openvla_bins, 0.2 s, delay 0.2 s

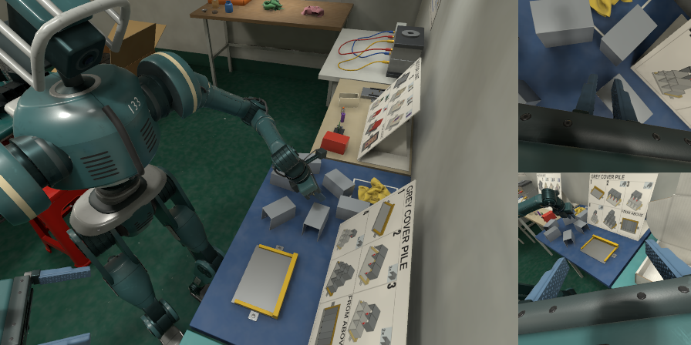R -290 216 500, 88 -2 47, 38 63 -68, 110. L 191 68 959, 57 51 64, 19 68 -71, 22. Base. Camera 826, -4 -72 -70

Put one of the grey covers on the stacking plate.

128 128 128 128 128 128 255 95 138 120 127 120 113 50 128 128 128
